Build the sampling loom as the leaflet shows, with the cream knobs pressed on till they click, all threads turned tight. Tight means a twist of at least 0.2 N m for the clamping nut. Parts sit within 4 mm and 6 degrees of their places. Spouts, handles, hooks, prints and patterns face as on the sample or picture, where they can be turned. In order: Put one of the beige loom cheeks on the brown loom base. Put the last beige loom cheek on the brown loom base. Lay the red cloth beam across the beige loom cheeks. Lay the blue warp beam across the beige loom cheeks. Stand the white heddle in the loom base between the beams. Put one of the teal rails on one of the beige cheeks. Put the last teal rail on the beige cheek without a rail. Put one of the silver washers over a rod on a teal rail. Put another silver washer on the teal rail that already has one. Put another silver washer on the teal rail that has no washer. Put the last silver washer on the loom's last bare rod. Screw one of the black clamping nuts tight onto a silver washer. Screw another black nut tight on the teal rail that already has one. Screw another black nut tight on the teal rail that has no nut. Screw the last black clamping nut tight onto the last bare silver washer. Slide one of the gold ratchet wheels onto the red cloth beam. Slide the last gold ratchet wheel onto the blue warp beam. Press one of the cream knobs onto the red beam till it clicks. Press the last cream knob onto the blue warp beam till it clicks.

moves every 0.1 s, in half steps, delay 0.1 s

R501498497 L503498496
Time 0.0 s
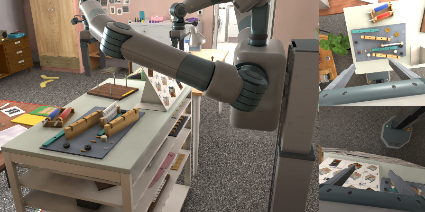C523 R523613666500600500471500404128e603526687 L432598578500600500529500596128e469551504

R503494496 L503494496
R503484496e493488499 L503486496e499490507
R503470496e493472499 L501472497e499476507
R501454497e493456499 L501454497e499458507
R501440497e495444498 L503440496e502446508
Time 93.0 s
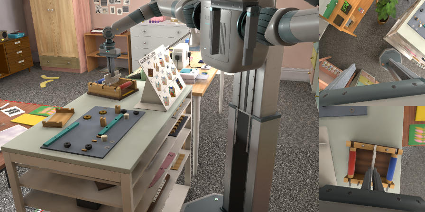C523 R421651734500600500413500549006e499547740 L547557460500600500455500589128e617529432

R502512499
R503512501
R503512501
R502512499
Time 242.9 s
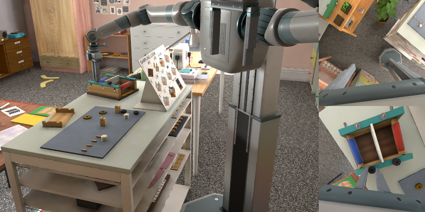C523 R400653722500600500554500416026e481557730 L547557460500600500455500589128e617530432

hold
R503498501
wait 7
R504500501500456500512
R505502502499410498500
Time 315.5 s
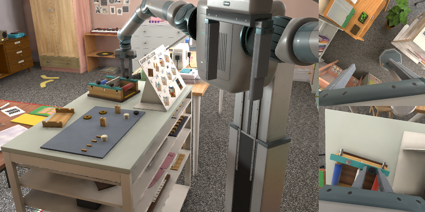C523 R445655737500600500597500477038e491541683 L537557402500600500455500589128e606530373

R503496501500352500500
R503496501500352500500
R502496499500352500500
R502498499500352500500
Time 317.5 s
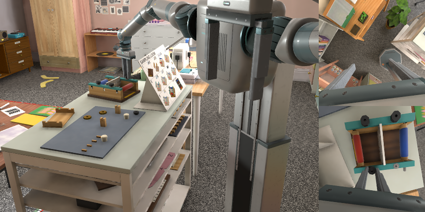C523 R445655737500600500435500576026e497544685 L537557402500600500455500589128e606530373

R500500500500656500500
R500500500501656502500
R500500500501656502500e492498498
R500502500501650502500
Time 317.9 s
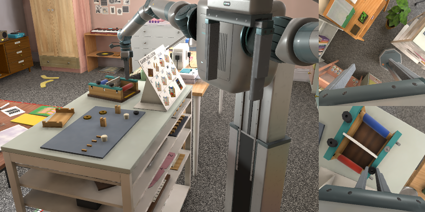C523 R445655737500600500511500599026e494543684 L537557402500600500455500589128e606530373

R500502500501622502500
R501502502501590502500
R501502502501564502500
R501502502501550502500
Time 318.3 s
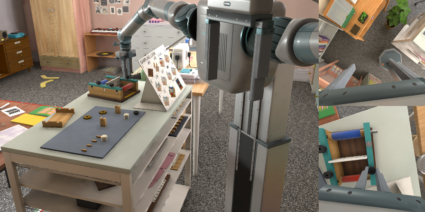C523 R445655737500600500572500569026e493543684 L537557402500600500455500589128e606530373

R501500502501544502500
R501500502500542500500
R501502502500540500500
R501502502502540499500
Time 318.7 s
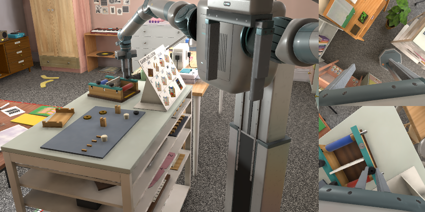C523 R445655737500600499587500549026e493542684 L537557402500600500455500589128e606530373

R501502502502540499500
R501502502500540500500
R501500502500540500500
R501500502502540499500
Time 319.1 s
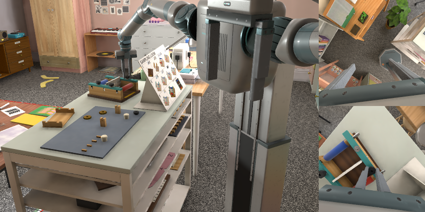C523 R445655737500600499596500529026e492542683 L537557402500600500455500589128e606530373

R501500502502542499500
R501500502500542500500
R502500503500542500500
R502500503500540500500
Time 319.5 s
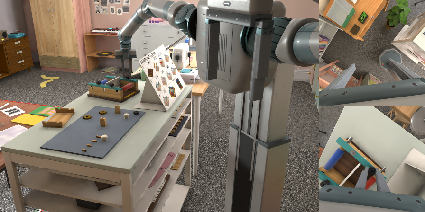C523 R445655737500600499600500507026e492541683 L537557402500600500455500589128e606530373

R502500503502540499500
R502500503502540499500
R501500502500540500500
R501500502500540500500
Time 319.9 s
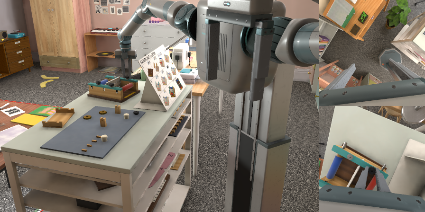C523 R445655737500600499599500486026e491541683 L537557402500600500455500589128e606530373

R502500503500542500500
R502500503500542500500
R502500503502542499500
R502500503502540499500
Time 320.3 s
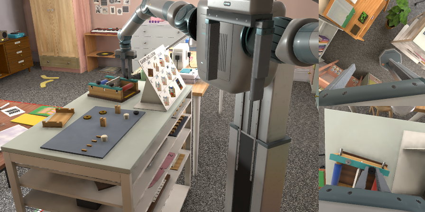C523 R445655737500600499594500465026e490541683 L537557402500600500455500589128e606530373

R502500503500540500500
R502500503500540500500
R504500502500540500500e506502501
R504500502500540500500
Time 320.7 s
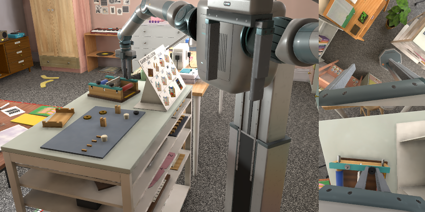C523 R445655737500600499584500445026e490541682 L537557402500600500455500589128e606530373

R504500502500540500500
R504500502500542500500
R504500502500542500500
R503500501500542500500
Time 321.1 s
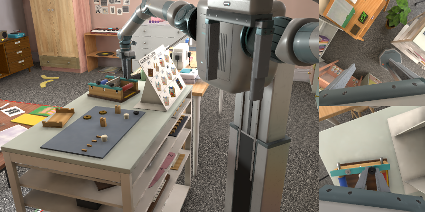C523 R445655737500600500570500429026e490541683 L537557402500600500455500589128e606530373

R503500501500540500500
R503500501500540500500
R503500501500540500500
R503500501500540500500
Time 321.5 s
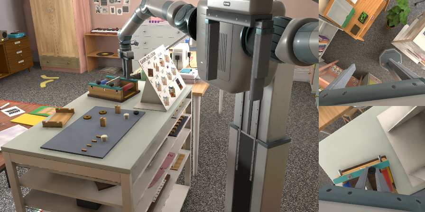C523 R445655737500600500553500415026e490541683 L537557402500600500455500589128e606530373

R504500502500540500500
R504500502500540500500
R503500501500540500500
R503500501500542500500
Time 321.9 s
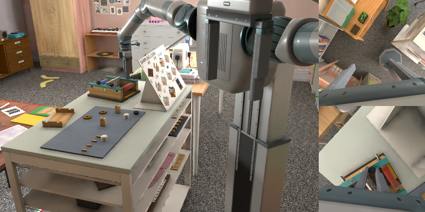C523 R445655737500600500533500406026e489541682 L537557402500600500455500589128e606530373

R503500501500542500500
R503500501500542500500
R503500501500540500500
R503500501500538500500
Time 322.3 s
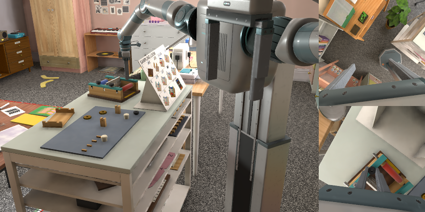C523 R445655737500600500512500401026e489540682 L537557402500600500455500589128e606530373

R503500501500528500500
hold
hold
hold
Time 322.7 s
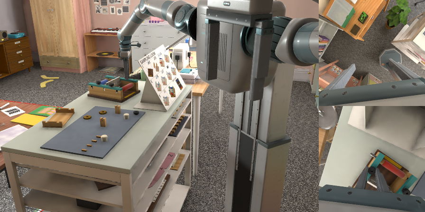C523 R445655737500600500495500400026e489540682 L537557402500600500455500589128e606530373

hold
hold
R503500501500512500500
R503500501500524500500
R503500501500534500500
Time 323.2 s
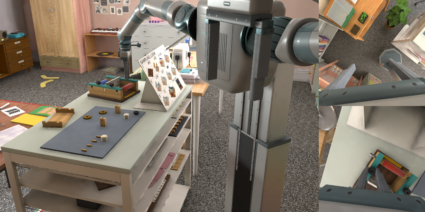C523 R445655737500600500493500400026e488540682 L537557402500600500455500589128e606530373

R503500501500538500500
R503500501500534500500
R503500501500528500500
hold
